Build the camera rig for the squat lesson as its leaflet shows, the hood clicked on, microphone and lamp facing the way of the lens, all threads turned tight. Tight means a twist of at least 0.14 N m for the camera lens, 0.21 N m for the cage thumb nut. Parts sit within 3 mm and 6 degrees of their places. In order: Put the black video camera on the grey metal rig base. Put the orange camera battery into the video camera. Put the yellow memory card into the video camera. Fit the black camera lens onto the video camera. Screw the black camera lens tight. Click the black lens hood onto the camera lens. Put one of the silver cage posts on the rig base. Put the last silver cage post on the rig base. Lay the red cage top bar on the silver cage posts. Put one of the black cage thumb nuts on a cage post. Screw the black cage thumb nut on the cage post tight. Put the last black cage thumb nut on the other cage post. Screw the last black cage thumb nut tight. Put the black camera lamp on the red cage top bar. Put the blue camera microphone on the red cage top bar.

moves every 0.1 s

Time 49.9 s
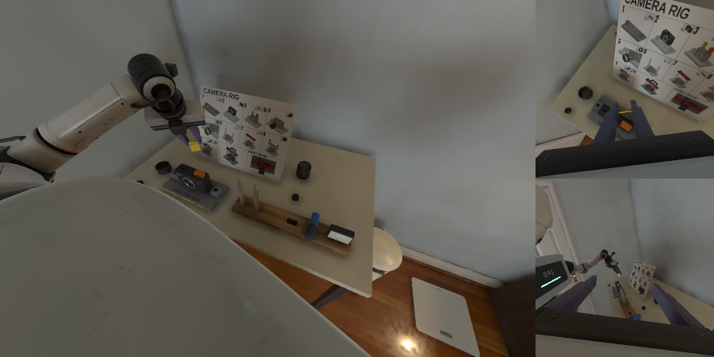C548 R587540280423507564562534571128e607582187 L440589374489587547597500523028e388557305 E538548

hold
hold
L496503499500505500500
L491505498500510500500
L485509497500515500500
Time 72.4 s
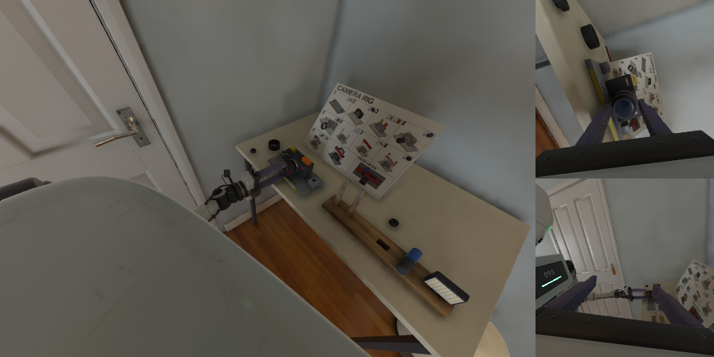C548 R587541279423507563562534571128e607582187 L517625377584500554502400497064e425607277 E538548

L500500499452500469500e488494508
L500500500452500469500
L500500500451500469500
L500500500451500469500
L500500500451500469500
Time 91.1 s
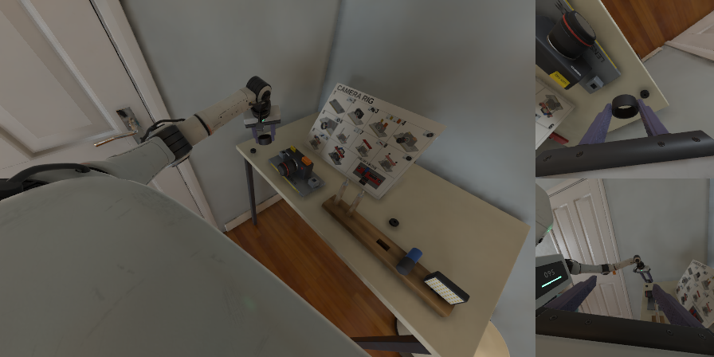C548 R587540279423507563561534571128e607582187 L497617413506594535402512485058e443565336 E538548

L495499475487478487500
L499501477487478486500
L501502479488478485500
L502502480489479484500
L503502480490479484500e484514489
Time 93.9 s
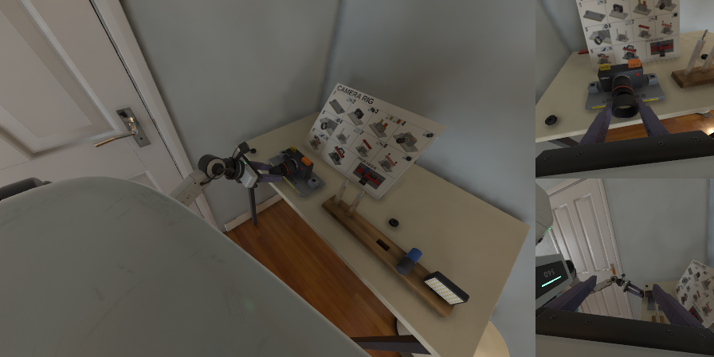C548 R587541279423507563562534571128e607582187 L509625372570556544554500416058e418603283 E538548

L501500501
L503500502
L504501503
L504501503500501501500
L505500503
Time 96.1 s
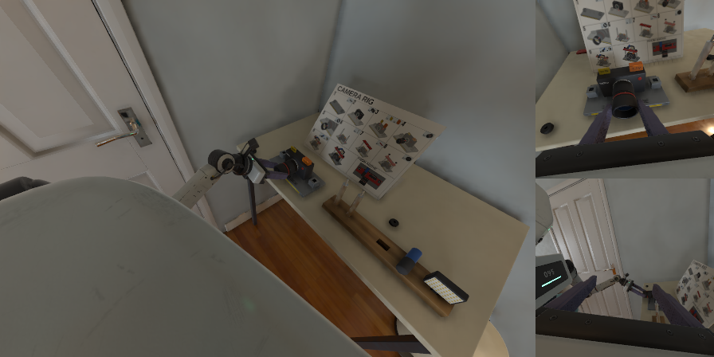C548 R588541279423507563562534571128e607582188 L514626376569558544554500416058e423603289 E538548

L502500501
L499499499
L497498497
L497498497
L497498498
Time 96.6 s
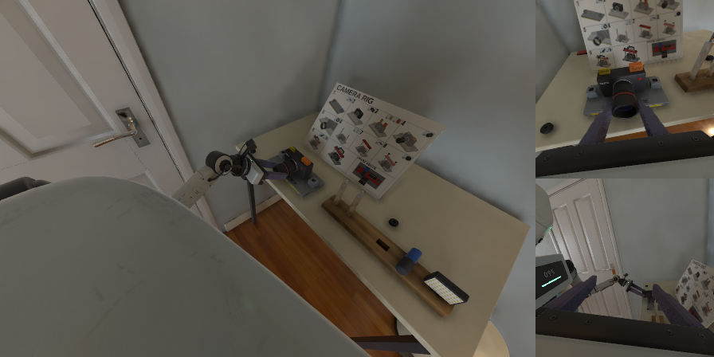C548 R587541279423507563561534571128e607582187 L513625375569557544554500416058e421603287 E538548

hold
R499500500
hold
R499499499
L499499499500500500500
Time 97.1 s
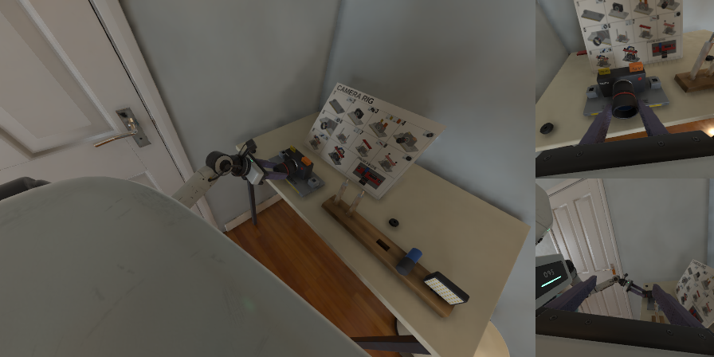C548 R587541279423507563561534571128e607582187 L513625375570557544554500416058e421603287 E538548

hold
R500500499
hold
L500500500
hold
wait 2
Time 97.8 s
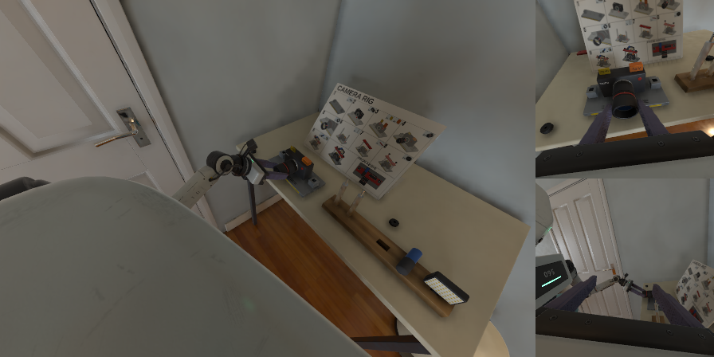C548 R587541279423507563562534571128e607582187 L514625375569557544554500416058e422603288 E538548

L500500500500500500512
hold
hold
hold
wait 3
L494496496
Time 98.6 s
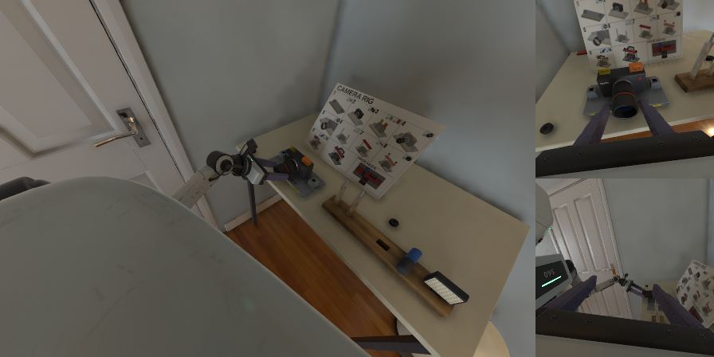C548 R587541279423507563562534571128e607582187 L514625375569557544554500416070e422603288 E538548

L485489491500501500496
L481480488501502500500
L482473487500503500482
L488463490499506500500
L495452494499511501483
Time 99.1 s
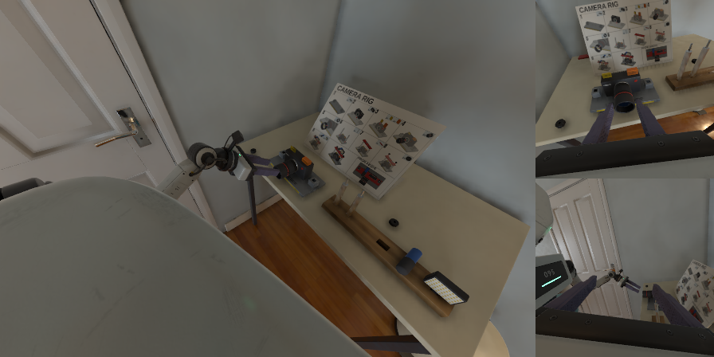C548 R587541279423507563561534571128e607582187 L506613370572557540549500413052e412598287 E538548

L504446495498511503500
L511447493496509506500
L517458489494503510500
L521474486493496514500e516467552
L523485486493492515500e526467550
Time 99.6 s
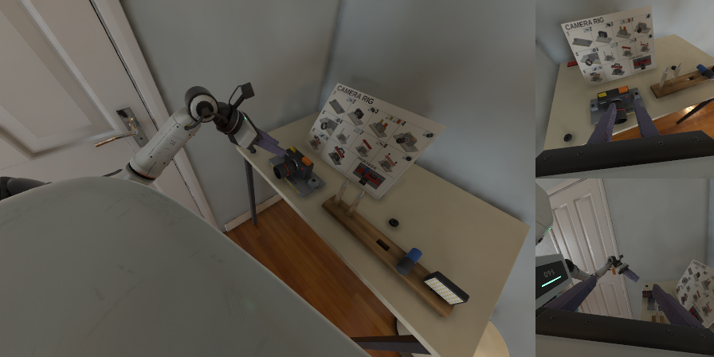C548 R587541279423507563562534571128e607582187 L512589364565570528541499409040e414583313 E538548

L529493483493491515497e546479543
L539499478492490515500e568491536
L546508475495492511497e569500521
L548517474498495505500e549501509
L547523474e536503502
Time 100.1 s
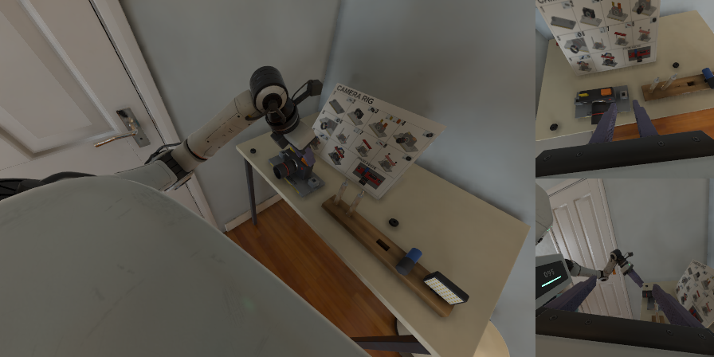C548 R587541279423507563562534571128e607582187 L533592353543586529555500417037e443577329 E538548

L546524476500498500500
L545523477e535508494
L541521478500499499500e529501497
L532517483e522500497
L522512488
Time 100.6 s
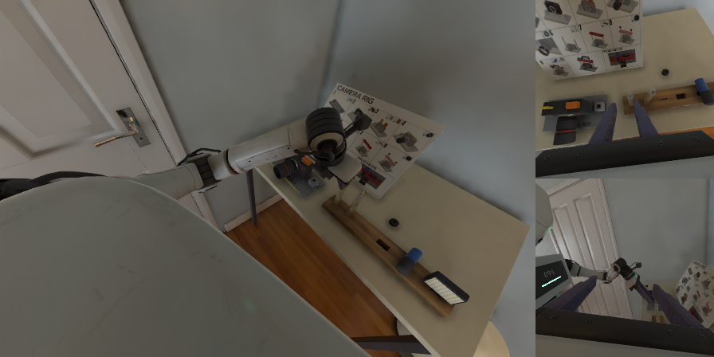C548 R587541279423507563562534571128e607582187 L556603341541586530558501418037e461579328 E538548

L512507493499500499500
L504503497
hold
L500500500
hold
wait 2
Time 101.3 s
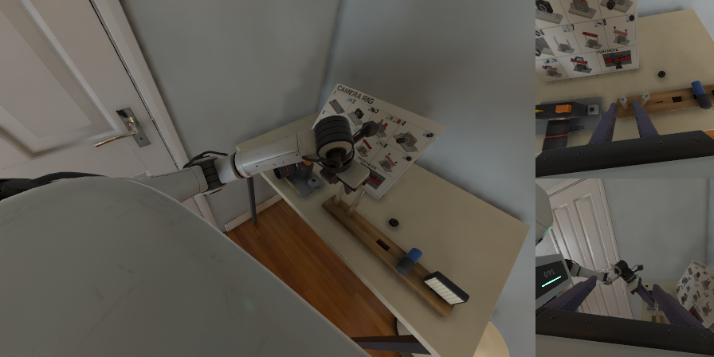C548 R587541279423507563562534571128e607582187 L559605339542586529558500418037e463580326 E538548

L503509503
L506518506
L508523507
L509523507501499500500
L509521505
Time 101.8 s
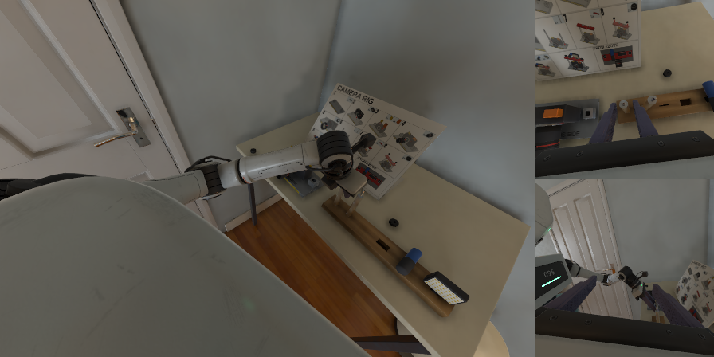C548 R587541279423507563562534571128e607582187 L562615342541586530558501419037e464582325 E538548

L507516504
L503509503
hold
hold
L500499500500500500463
hold
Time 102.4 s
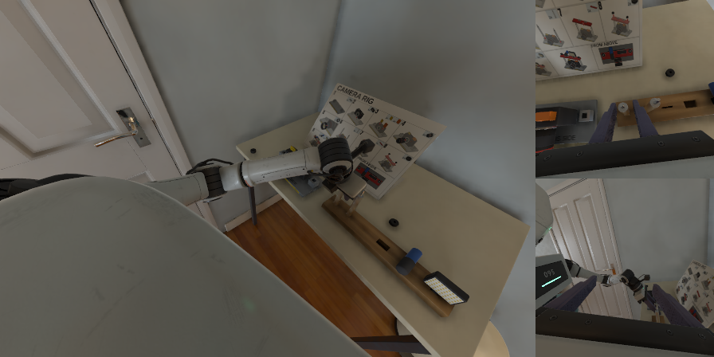C548 R587541279423507563562534571128e607582187 L564619343541586530559501419037e464583324 E538548

hold
hold
hold
hold
L500499500
L500492500
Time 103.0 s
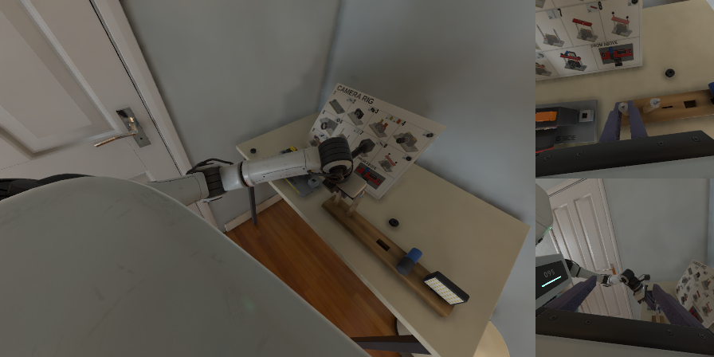C548 R587541279423507563562534571128e607582187 L564618343541586530558501419016e464583324 E538548

L500483500
L500477500
L500476499
L500478500
L500483500
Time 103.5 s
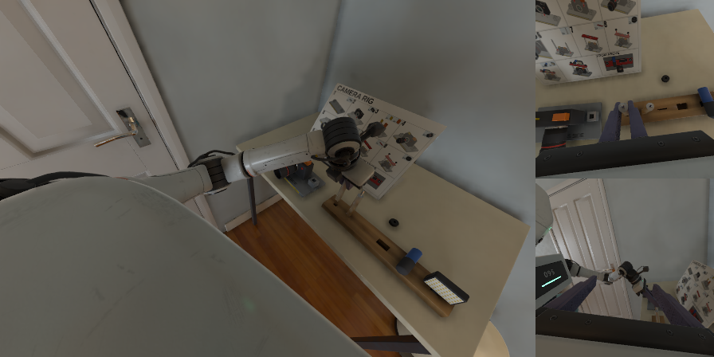C548 R587541279423507563562534571128e607582187 L564607343541586530558501419016e467579326 E538548

L501490500
hold
L500500500
hold
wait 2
L494500508500501500500
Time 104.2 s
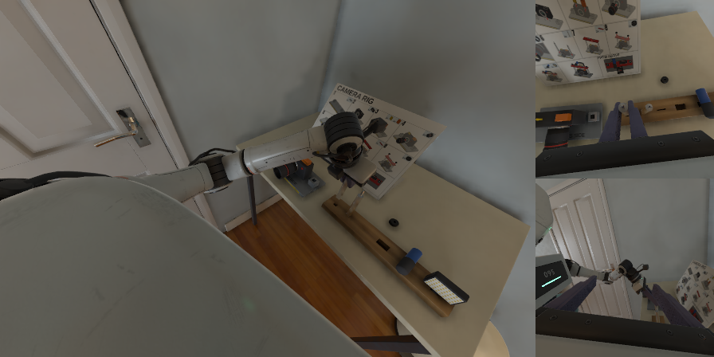C548 R587541279423507563562534571128e607582187 L564605343541586530558501419016e468578327 E538548

L488501518
L482502529499502499500
L477504536500502500500
L475503538500502500500
L477503535500502500500
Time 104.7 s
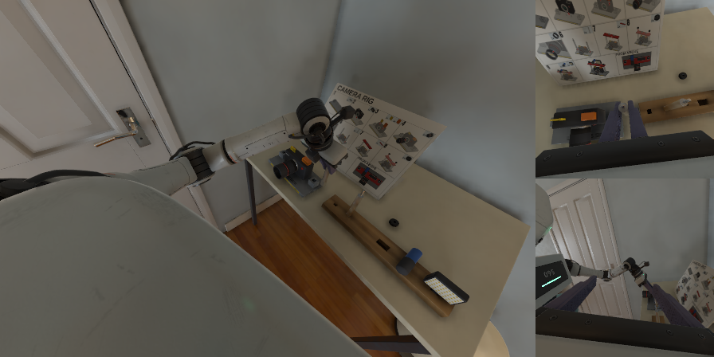C548 R587541279423507563562534571128e607582187 L552607361543586528555500417016e456576330 E538548

L482502527501502500500
L488501519501501500500
L494500509
L498500503
hold
hold
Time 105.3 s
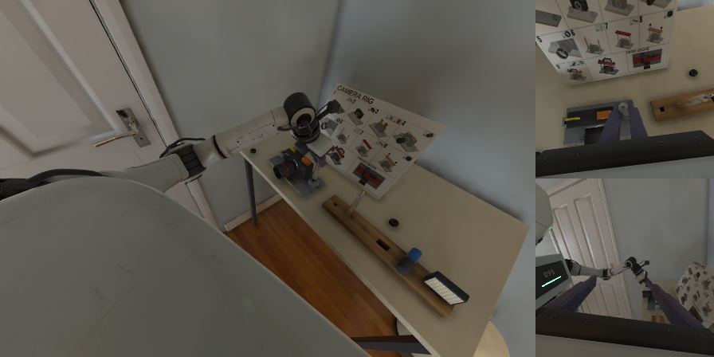C548 R587541279423507563562534571128e607582187 L548607368543586528554500416016e450574331 E538548

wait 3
L500501499
L500503499
L500505499499501500500
L500506500
L500506500
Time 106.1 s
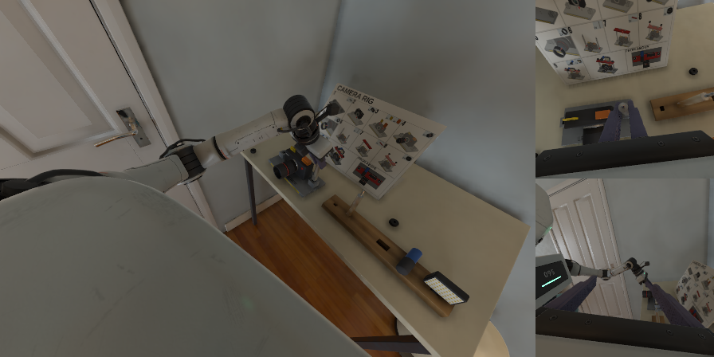C548 R587541279423507563562534571128e607582187 L548609367543586527553500415016e450575331 E538548

L500505500
L500505500
L500506500
L499507499
L499506499
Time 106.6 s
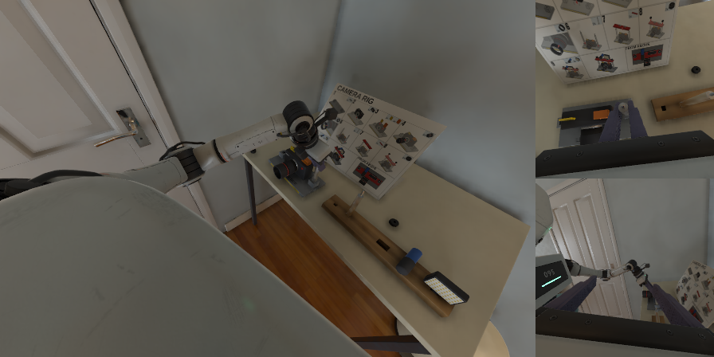C548 R587541279423507563562534571128e607582187 L548612367543586528553500415016e449576330 E538548

L500505499
L500506499
L500506499
L499506499
L499506499
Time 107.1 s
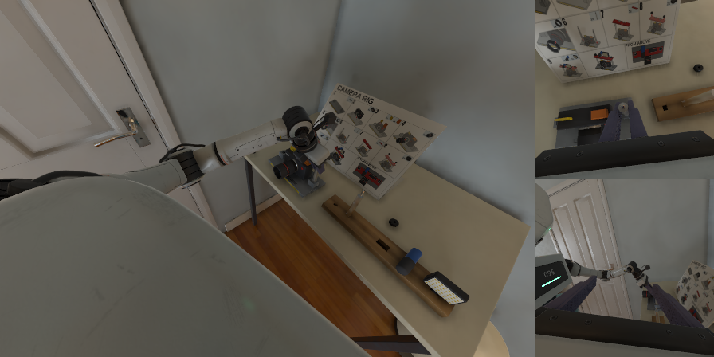C548 R587541279423507563562534571128e607582187 L548615367543586528553500416016e449577330 E538548

L500505499499500500514
hold
L500503499
hold
hold
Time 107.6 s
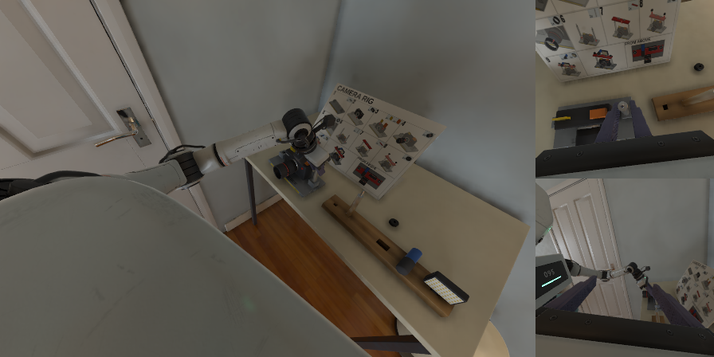C548 R587541279423507563562534571128e607582187 L548617367543586527553500416030e449578329 E538548

L500499501500500500500
hold
L500499500
hold
hold
L496490497e498500500
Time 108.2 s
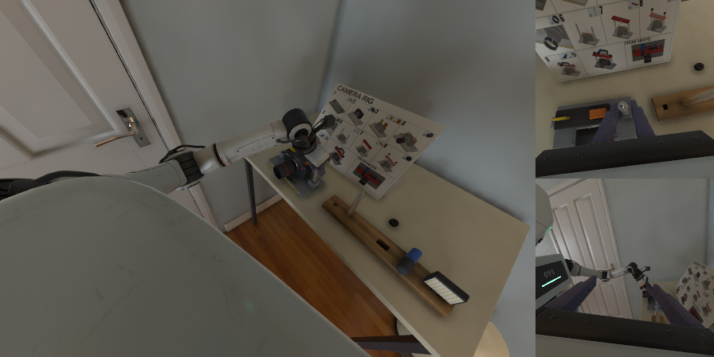C548 R587541279423507563562534571128e607582187 L548616367543586527553500415030e449578329 E538548

L492479494500500500503
L489474488
L491475481500500500508
L503485468500499500500
L517495456
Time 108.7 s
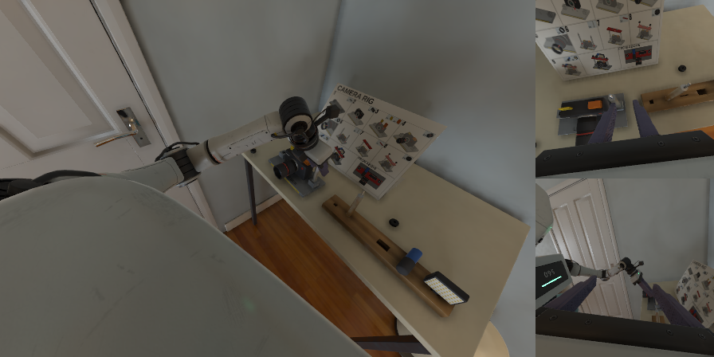C548 R587541279423507563562534571128e607582187 L546605355543586528554500416038e447576330 E538548

L529500452500498501500
L535499454500497500500
L536499456500498500500
L532498461500498500500e538496495
L524499471e527493498
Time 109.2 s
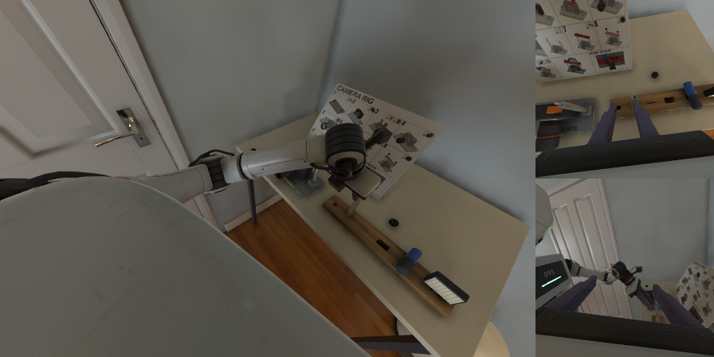C548 R587541279423507563562534571128e607582187 L564605332542586530558500418038e467579327 E538548

L516500481e517493500
L508501490e508495501
hold
hold
hold
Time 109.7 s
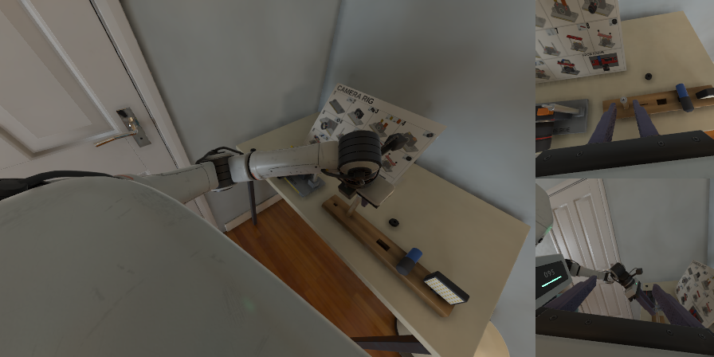C548 R587541279423507563562534571128e607582187 L567605328542586530558500418038e472576327 E538548

hold
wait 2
L503509502500499500500
L507518505
L509523506
L509523507
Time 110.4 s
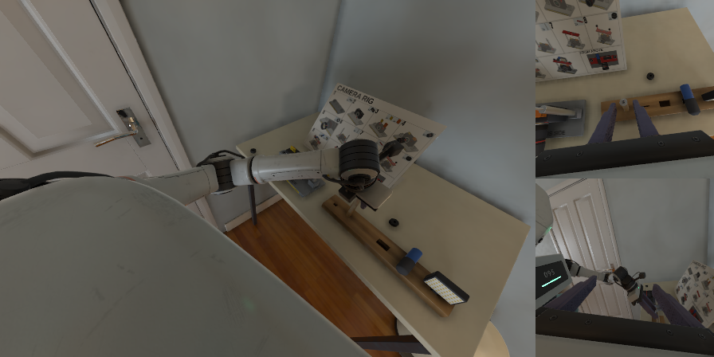C548 R587541279423507563562534571128e607582187 L569611330542586530559500419038e472578325 E538548

L508521506
L506517504
L503509502
L501503501
hold
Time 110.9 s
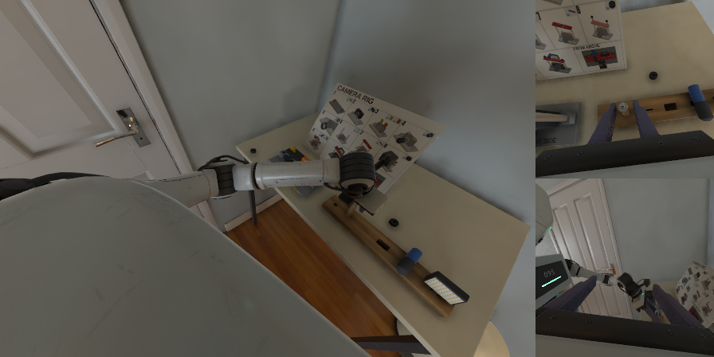C548 R587541279423507563562534571128e607582187 L572619332542586530558500419038e472580324 E538548

L500500500500500500462
hold
hold
hold
hold
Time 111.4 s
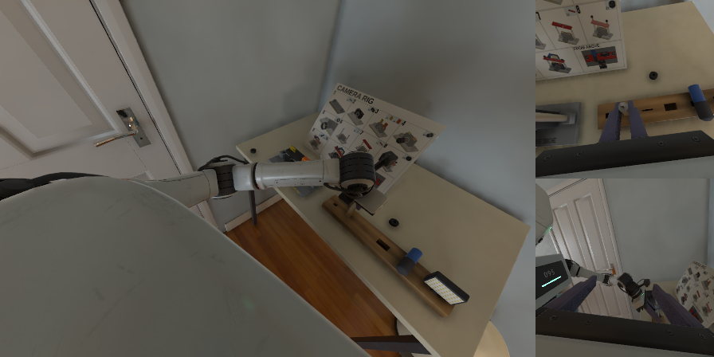C548 R587541279423507563562534571128e607582187 L572619332542586530558500419016e472580324 E538548

hold
L500498500
L500491500
L500484500
L500478500
L500475500
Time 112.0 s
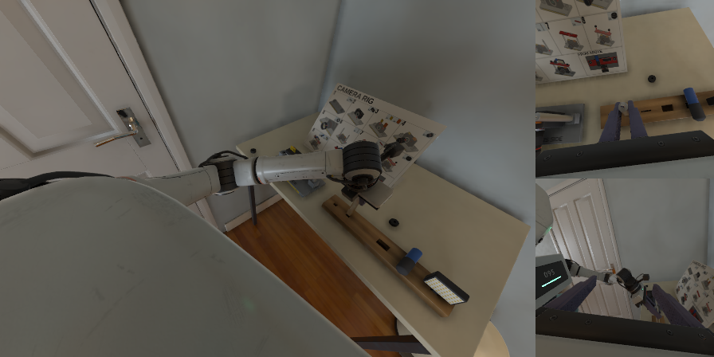C548 R587541279423507563562534571128e607582187 L572611332542586530558500419016e473578325 E538548

L500477500
L500483500
L500491500
hold
hold
hold
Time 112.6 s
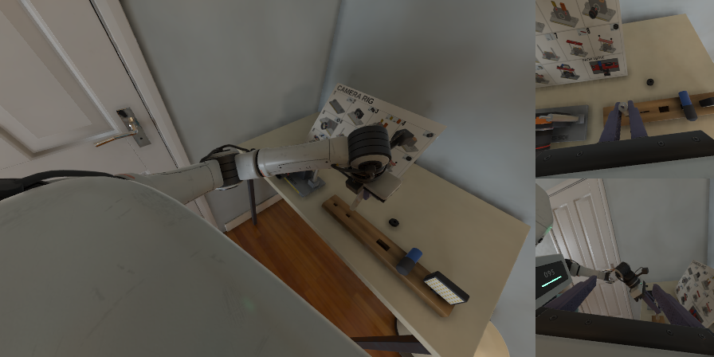C548 R587541279423507563562534571128e607582187 L572605332542586530558500419016e475575326 E538548

L492495504
L483490510
L473484515
L465479519500501500500
L459476522
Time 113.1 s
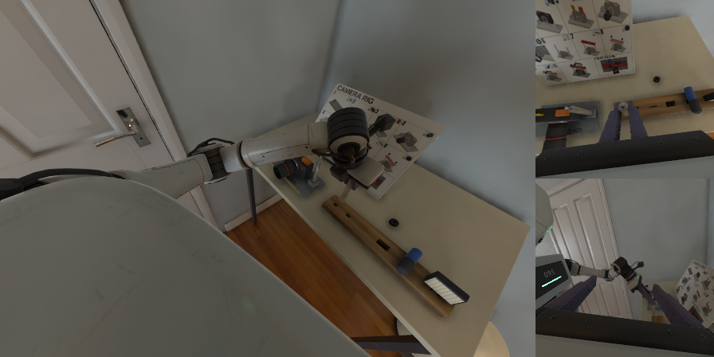C548 R587541279423507563561534571128e607582187 L561598338542586530558500418016e465572331 E538548

L456475524
L456475526499501501500
L458476529
L461481535500501500500
L465487541e466491500
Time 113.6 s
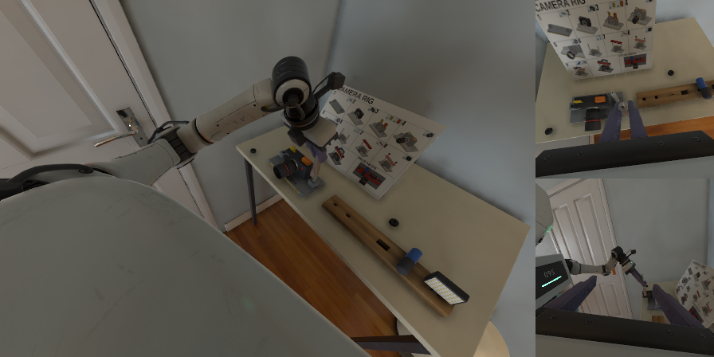C548 R587541279423507563561534571128e607582187 L538586353543586529556499417016e443565336 E538548

L471493547500501500500
L476497550
L478501552
L480503553501501500500
L482505553
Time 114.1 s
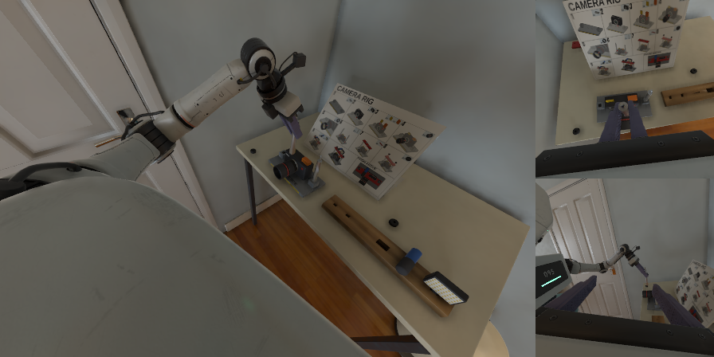C548 R587541279423507563562534571128e607582187 L524585381543586527555499416016e434561336 E538548

L484509553
L489519549501500500500
L494530543
L501537533
L505538523
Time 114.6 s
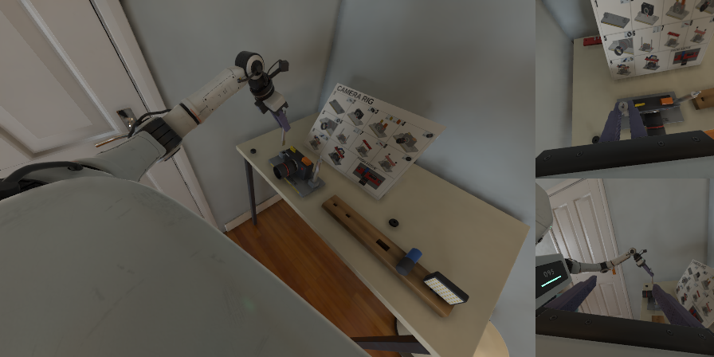C548 R587541279423507563562534571128e607582187 L519597405544586527554499416016e438561336 E538548

L507531513
L506521507501500500500
L503511503
hold
hold
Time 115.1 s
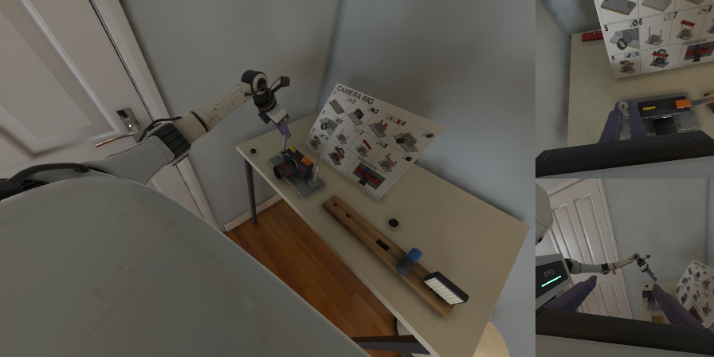C548 R587541279423507563562534571128e607582187 L521607410544586527554499416016e442564336 E538548

hold
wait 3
L501501500
L500503500
L500505500
L500505499
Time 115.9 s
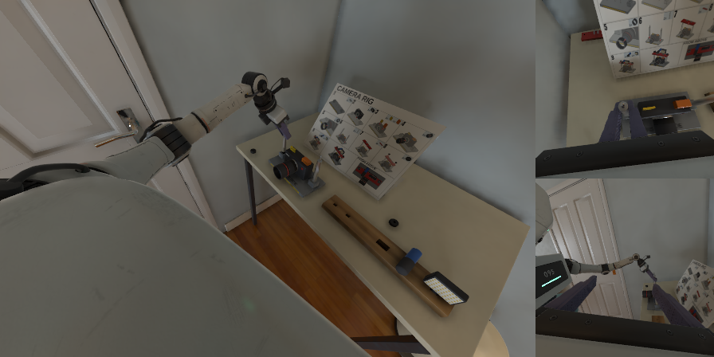C548 R587541279423507563562534571128e607582187 L521609410544586528554499416016e442564336 E538548

L500506499501499500500
L500506500
L499505500
L500505500
L500506499
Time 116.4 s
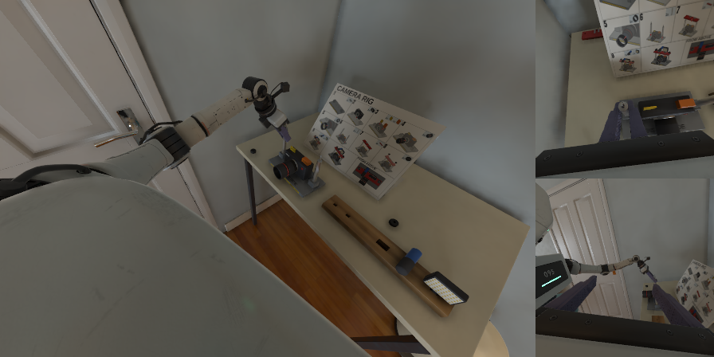C548 R587541279423507563562534571128e607582187 L521611410544585529555501416016e441566335 E538548

L500508499
L500508499
L500505499
L500505499
L500506499
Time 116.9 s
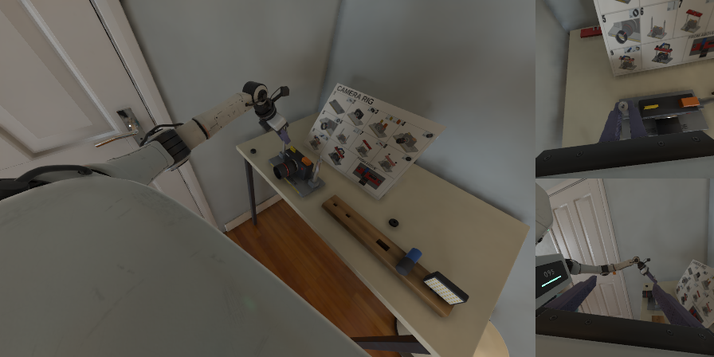C548 R587541279423507563562534571128e607582187 L521615410544585529555501416016e441567335 E538548

L500507499
L500505499499501500514
hold
hold
L500502500
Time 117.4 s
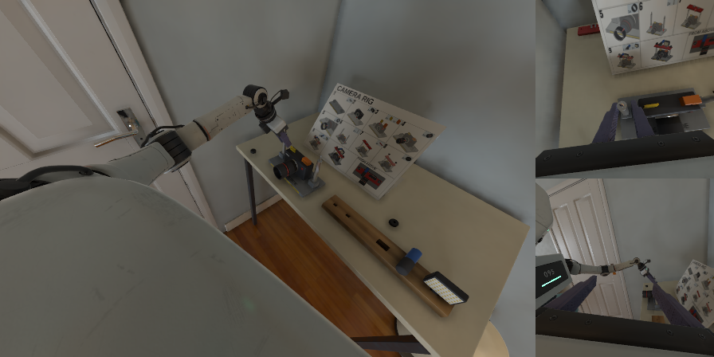C548 R587541279423507563562534571128e607582187 L521617409544585528554500416030e442568334 E538548

L500500501
hold
hold
L499498500
L496490497
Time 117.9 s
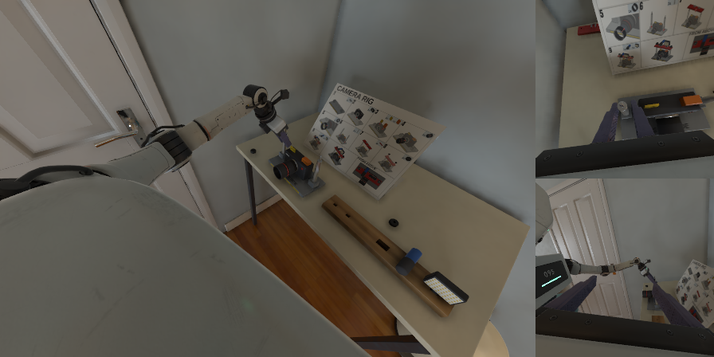C548 R587541279423507563562534571128e607582187 L521617409544585528554500416030e442567334 E538548

L492481495
L489473494500499500500
L490466494500499499509e488493501
L493458496
L496451499500499499517
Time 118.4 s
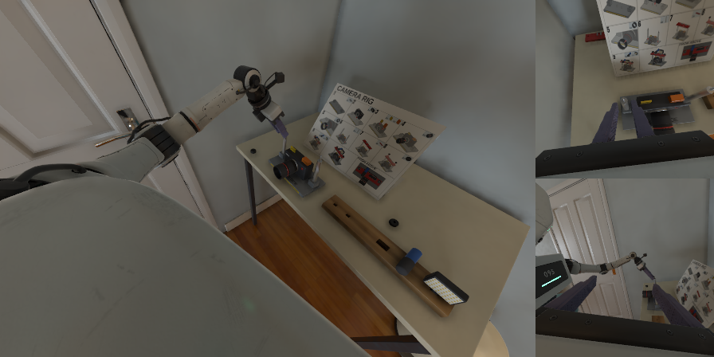C548 R587541279423507563561534571128e607582187 L516601406544585529555500416030e436563335 E538548

L498445502501498499500
L498443503501498498520
L499442503501498498500
L499441502501498498508
L499441502501498498500
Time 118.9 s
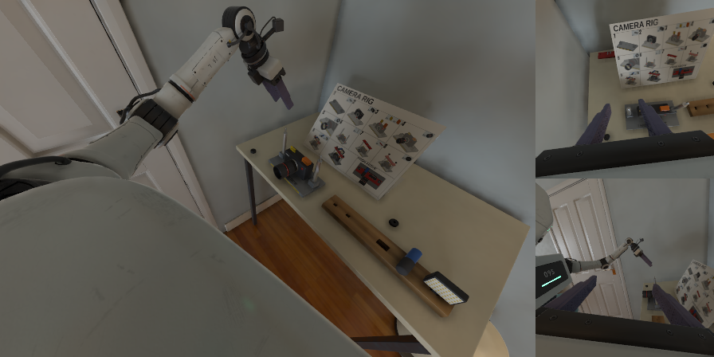C548 R587541279423507563562534571128e607582187 L515569408546583533558500419064e438551339 E538548

L499442503502498499507
L499447502501498499500
L500453502501498499503
L499464502501499499500
L499476501501499499500
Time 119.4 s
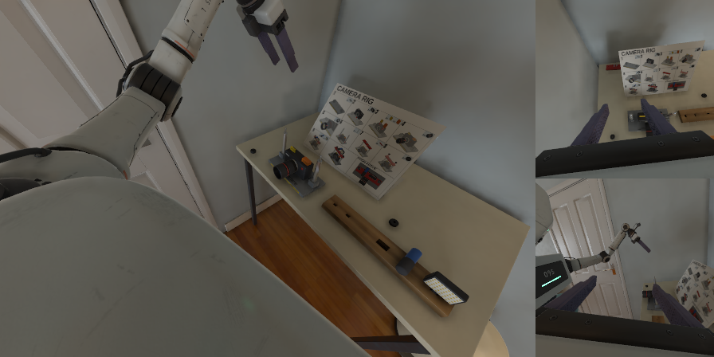C548 R587541279423507563562534571128e607582187 L515542409547581535561500420074e445536342 E538548

L500488501
hold
hold
hold
hold
B500500496
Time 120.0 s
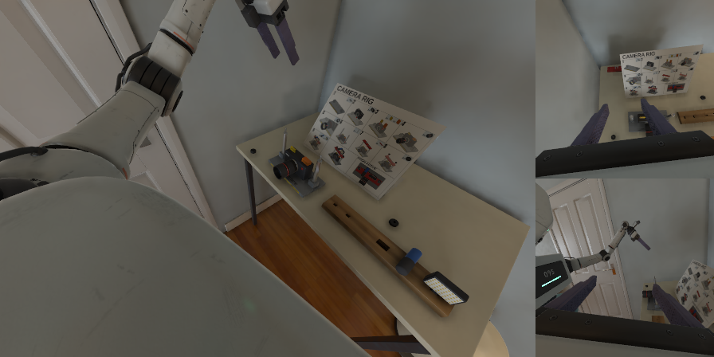C548 R587541279423507563562534571128e607582187 L515539409547580536561500421074e446535342 E538548

B501500489
B503500482
B504500474
B505500466
L501500500 B505500459
